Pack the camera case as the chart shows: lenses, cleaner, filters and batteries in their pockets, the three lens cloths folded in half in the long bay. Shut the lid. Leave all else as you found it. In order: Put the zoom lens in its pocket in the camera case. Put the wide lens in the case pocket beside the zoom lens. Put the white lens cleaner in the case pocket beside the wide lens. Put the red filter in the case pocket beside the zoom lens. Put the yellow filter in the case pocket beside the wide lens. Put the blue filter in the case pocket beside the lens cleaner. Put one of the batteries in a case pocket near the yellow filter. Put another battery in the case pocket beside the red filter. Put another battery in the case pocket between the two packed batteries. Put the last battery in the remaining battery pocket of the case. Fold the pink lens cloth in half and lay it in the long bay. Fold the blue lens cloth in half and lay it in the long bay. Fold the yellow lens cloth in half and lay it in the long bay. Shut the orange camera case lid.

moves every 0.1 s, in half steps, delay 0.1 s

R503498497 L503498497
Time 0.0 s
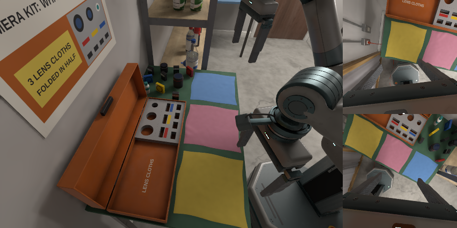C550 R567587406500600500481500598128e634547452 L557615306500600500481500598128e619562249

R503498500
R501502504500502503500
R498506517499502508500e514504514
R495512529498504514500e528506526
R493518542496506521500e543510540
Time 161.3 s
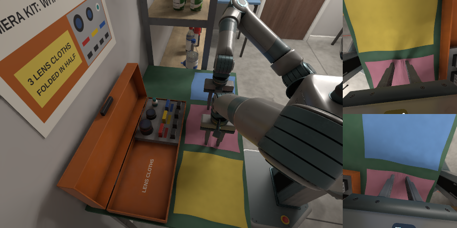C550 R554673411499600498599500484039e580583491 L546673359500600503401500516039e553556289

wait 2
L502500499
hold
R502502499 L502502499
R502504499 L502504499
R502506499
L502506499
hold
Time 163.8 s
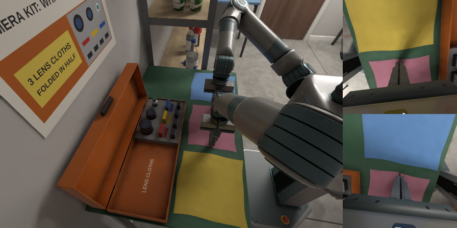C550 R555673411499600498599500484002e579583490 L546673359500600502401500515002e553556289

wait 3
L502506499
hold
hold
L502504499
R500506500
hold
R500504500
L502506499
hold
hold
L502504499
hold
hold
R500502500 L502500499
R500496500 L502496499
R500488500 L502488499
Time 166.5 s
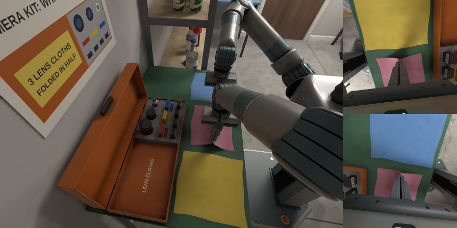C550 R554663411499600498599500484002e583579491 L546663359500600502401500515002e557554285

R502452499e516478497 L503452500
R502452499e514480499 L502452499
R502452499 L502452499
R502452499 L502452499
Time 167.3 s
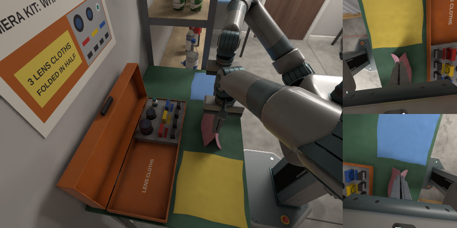C550 R554648411499600498599500484002e588573490 L546647359501600503401500515002e562550280

R500452500 L502452499
R502452499 L502452499e515490493
R502454499499500498500e512484496 L502454499e516490495
R502456499e512484496 L503456500e515490496
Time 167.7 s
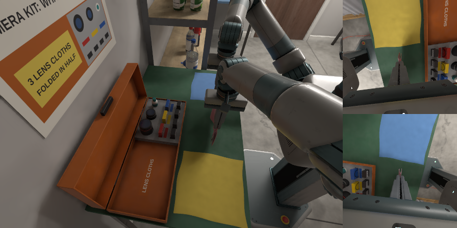C550 R554640411499600498599500484002e590570490 L546640359501600503401500515002e565549278

R502462499 L504464499e510492497
R502470499 L502470499e506496498
R502480499 L502480499e503498497
R502488499 L502488499e502500499
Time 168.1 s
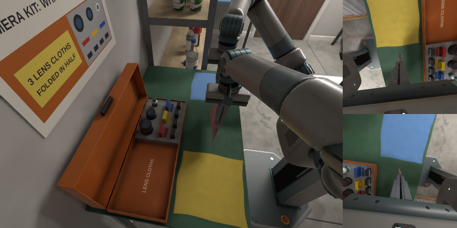C550 R554635411500600497599500484002e592568489 L546634359501600503401500515002e567547278

Le499500498
hold
hold
hold
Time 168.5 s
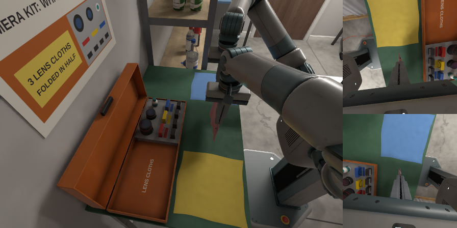C550 R554634411500600497599500484002e592567489 L546633359501600503401500515002e568547277

hold
hold
hold
hold
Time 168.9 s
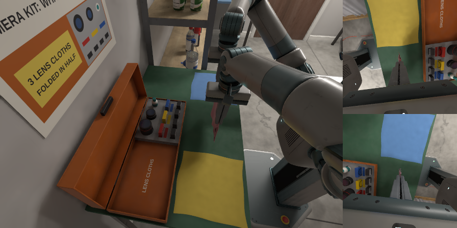C550 R554634411500600497599500484002e592567489 L546633359501600503401500515002e568547277

hold
hold
hold
hold
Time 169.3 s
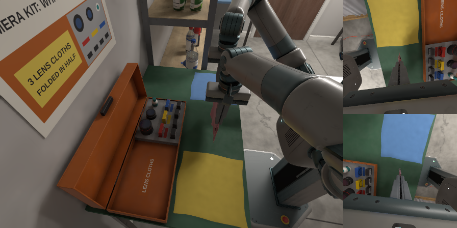C550 R554634411500600497599500484002e592567489 L546633359501600503401500515002e568547277

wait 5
R499496496 L499496496501500502500
R495492491500500503500 L494494492
R489488483 L487490484
R481484477501500504500 L481486477500500503500
R475480469501500504500 L474480467501500504500
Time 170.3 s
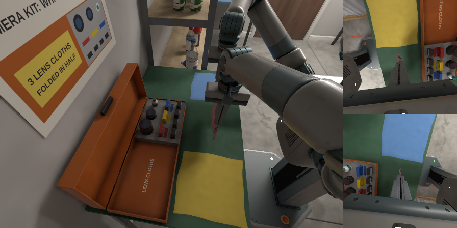C550 R553633410499600497599501484002e591567488 L545633358500600503401500515002e568547276

R469476461501500504500 L467476459501500507500
R462472453501500507500 L461472454501500507500e508506463
R456468448501500507500 L456470448501500507500e509508460
R451470445502500509500 L452470446501500507500e509510460
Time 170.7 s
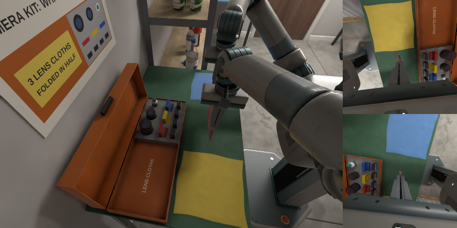C550 R547629404496600498599503484002e588564482 L539629352497600504401497515002e569548271

R449472443502500509500 L448472445500500510500e503518456
R446478443500500510500 L444478443500500510500e490534452
R444482443500500510500 L442482444500500510500e481540451
R439486444500500510500 L438488445500500510500e484540454
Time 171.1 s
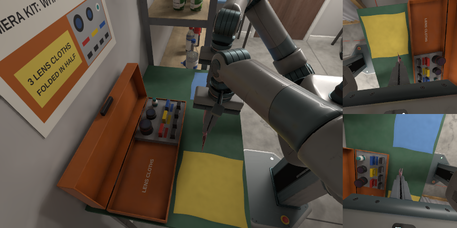C550 R539625395492600499598508484002e583561472 L530625343493600504402492516002e570551263

R436490443502500512500 L435494445500500510500e490532459
R435494445502500512500 L434496443502500512500e496528463
R434496443502500512500 L435498445502500512500
R434498443502500512500 L435498445502500512500
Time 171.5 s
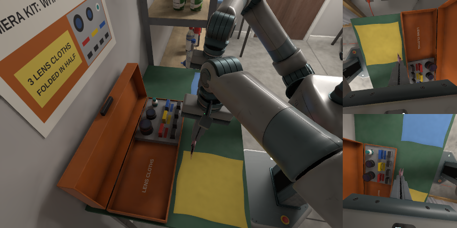C550 R528623386487599500598513485002e578560462 L520624334488599505402487515002e568556256

R432500444502500512500 L432498444500500510500
R432500444500500513500e470502434 L432498444500500510500
R433498446500500513500 L432498444500500513500
R435498445500500513500 L435498445500500513500
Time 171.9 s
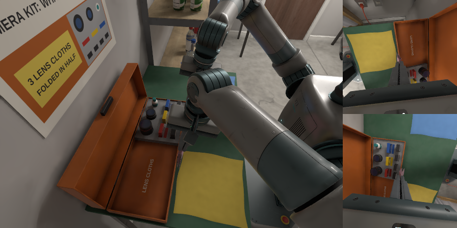C550 R517624376481598500597518485002e572560452 L509624325483598506403482515002e568561250

R435496445502500512500 L435498445502500512500e498524476
R432498444502498512500 L435498445502500512500
R433498446502500512500 L433498446502498512500
R433498449500500513500 L433498449502498512500
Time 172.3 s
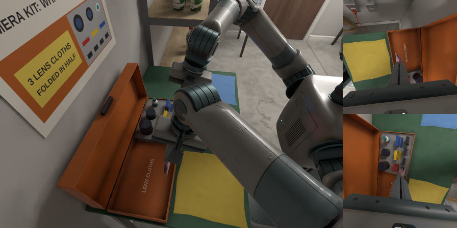C550 R506624367476597501596524485002e568561440 L498624316477597507404476515002e568565246

R434498450500500513500 L433498451502500512500
R432502454500500513500 L434502456500500513500
R432506460502500512500 L432504460500500513500
R431508465503500513500 L431508465500500513500e483518498
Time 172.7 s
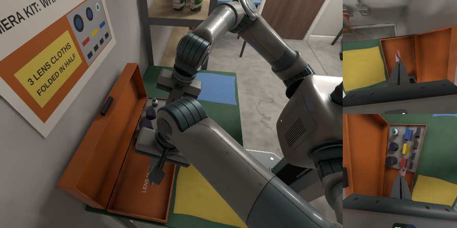C550 R495624359470595502594530485002e564564430 L487625308471595508406470515002e566569243

R431510471503500513500 L431510471502500512500e481518502
R432512475502500512500 L430512477502500512500e478518505
R432514480500500513500 L432516480502500512500e475520507
R432516483502500512500 L433516484502500512500
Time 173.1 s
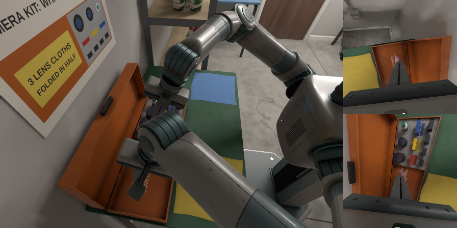C550 R484626354465594503592535486002e561568420 L475627303466594509408465515002e564572242

R438518486502500512500 L436520485500500510500
R443520487500500510500 L442520488500500510500
R451524490500500510500 L451524490
R458530495 L459528494501500507500
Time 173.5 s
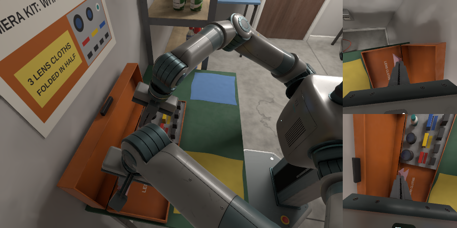C550 R474629351460592504590540486002e558573414 L465630300461592509409460515002e560575244

R468532498 L468532498
R476534499 L476532499
R483532501 L483532501
R490528503500500503500 L490528503
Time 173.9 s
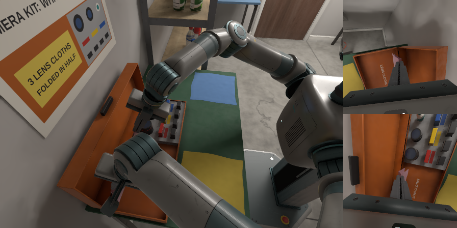C550 R468635351458591504590542486002e555578410 L459636299459591510410458514002e557578244

R493524503 L493522503
R495516504 L497518503e486524498
R497510503 L497512503e486528496
R500506503
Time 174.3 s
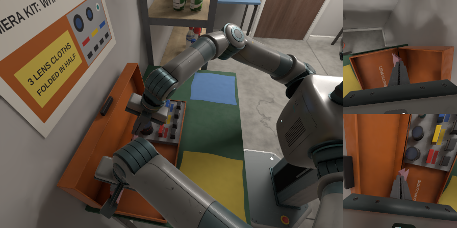C550 R466639351457590504589543486002e554580411 L458640300459591510410458514002e556580244

hold
hold
hold
hold
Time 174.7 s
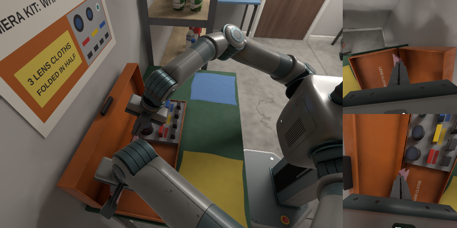C550 R466639351457590504589543486002e554581411 L457641300459591510410458514002e555583244

hold
hold
hold
L503496503
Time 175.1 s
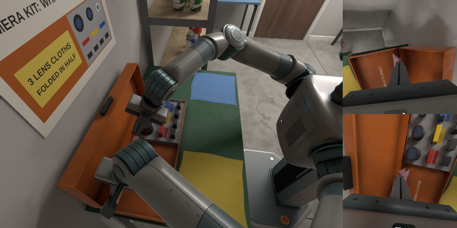C550 R466640351457590504589543486002e554581411 L457641300459591510410458514002e555583244

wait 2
R505500503 L504498502
R505502503 L504502502
R505508503 L507508502
R505514503502500499500 L507512502
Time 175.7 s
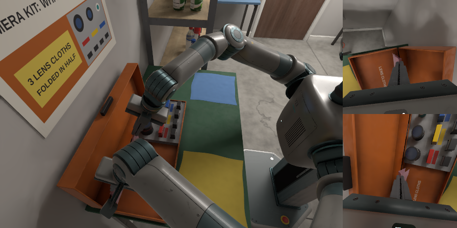C550 R466640351457590504589543486002e554581411 L458641300459591510410458514002e555583244

R507522502 L508518501500498503500
R510526502 L510522500
R511526501 L514524499
R514526502 L519524498
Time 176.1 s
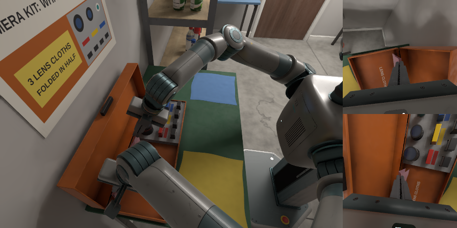C550 R467643351458590504589543486002e553582412 L458643300458590509411457514002e555584242

R518524501 L523524500
R523524500499500498500e501500507 L527522499
R527522499 L529520497
R530520499 L529520497
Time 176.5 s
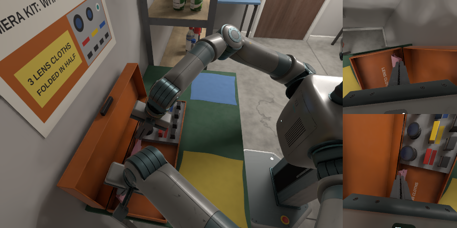C550 R469647351458591504589542486002e553582413 L461648299458590509411457514002e556585240

R532520498 L529520497
R532520498 L529520497
R532522498 L529520497
R532522498 L532520498
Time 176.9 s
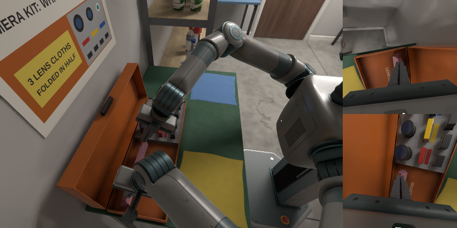C550 R473651350458591504590542486002e553580415 L466651299458590509411457514002e558587237

R529522497501500502500 L529522497e507524479
R529522497 L529522497e505528478
R529522497 L529522497501500502500
R529522497 L529522497
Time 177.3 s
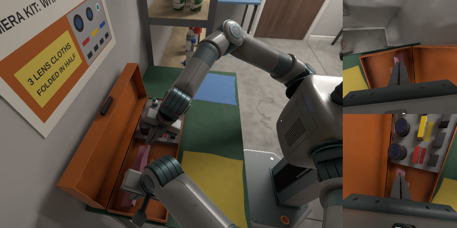C550 R478655350458591504589542486002e554579417 L470655298458590509411457514002e560590233

R530522499 L529522497
R529522497500500503500 L527520499
R527522499 L524520498
R526522497 L524522498498500501500
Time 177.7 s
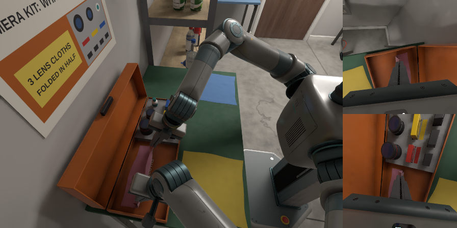C550 R482659349457590505589543486002e554579418 L474659297457590510411456513002e562593230

R524522498 L523522497500500503500
R524522498 L524520498
R524522498 L522520498
R522520498500500503500 L522520498
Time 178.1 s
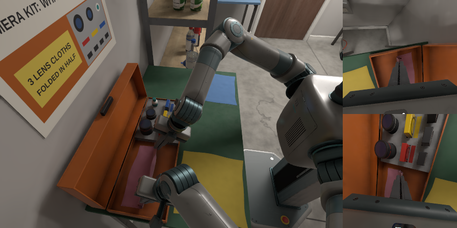C550 R486663349457590505589544486002e554578418 L478663297456589509412455513002e564595227

R522520498 L522520498
R522520498 L522520498
R522518498 L520518499500500503500
R517516499 L517516499
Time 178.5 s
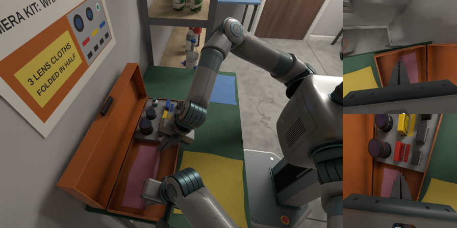C550 R489666348456589505588545486002e554578418 L481666296456589510412455513002e565597225

R516512500 L513510500
R511508501 L510506500
hold
L506500501
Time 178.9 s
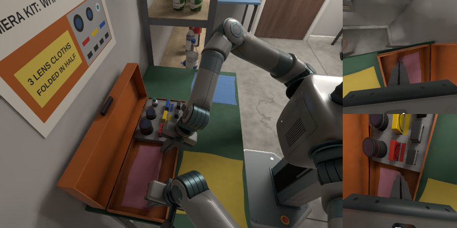C550 R491669348455589504588545486002e554578418 L483669296455589509412454513002e566598224

hold
hold
R503498500501500502500
hold
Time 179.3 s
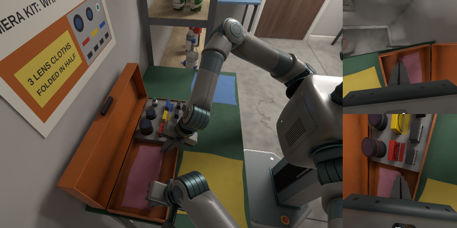C550 R492669348456589504588545486002e554579418 L483669296455589509412454513002e566598224

hold
R501498502
R501498502498500501519 L501498502500500500520
hold
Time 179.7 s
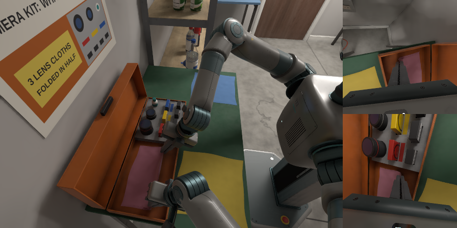C550 R492669348455589505588545487002e554578417 L483669296455589509412454513002e566598224

hold
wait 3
R504494502500500497500 L504494502499500498500
R504490502499500496500 L504490502499500496500
R508484501499500493500 L506482501499500493500
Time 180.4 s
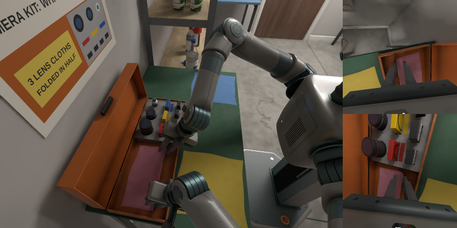C550 R492669348455589504588545486021e554578418 L483669296455589509412454513022e566598224

R510478500498500488500 L508476501498500488500
R513470500497500484500 L514468502497500484500e493476516
R513464500498500481500 L517464502496500483500e491470520
R515460503497500480500 L517458502497500480500e489468524
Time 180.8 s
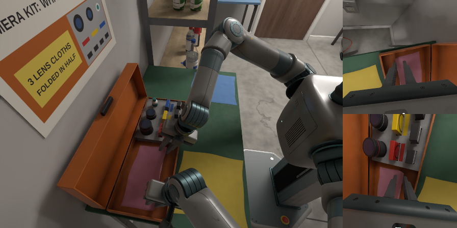C550 R493666348460592504591540486021e554578419 L484666296460591509410459514022e565596225

R515454503497500480500 L517452505497500480500e485466530
R516448507495500478500 L516446507495500478500
R516442510495500478500 L516440510495500478500
R515436516497500480500 L515436516495500478500
